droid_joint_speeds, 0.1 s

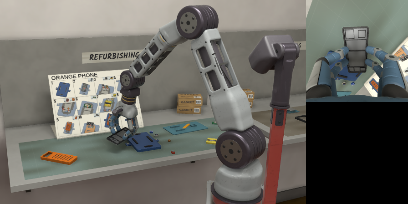R joints 33 21 114 0 30 -10, 776 -295 74, 21 -14 -97, 90 -37 25, 40, tips 18 -27 146, 18 29 146, -18 29 146, -18 -31 147. Torso joints 293. Base. Camera 437 1169 661, 14 -95 -29, -99 -14 1

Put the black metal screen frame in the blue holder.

[0.11, -0.02, -0.01, -0.04, 0.05, 1.23, 0.80, 0.000, 0.000, 0.000, 0.000, 0.000, 0.000, 0.000, 0.000, 0.000, 0.000, 0.000, 0.000, 0.000, 0.000, 0.000, 0.00]
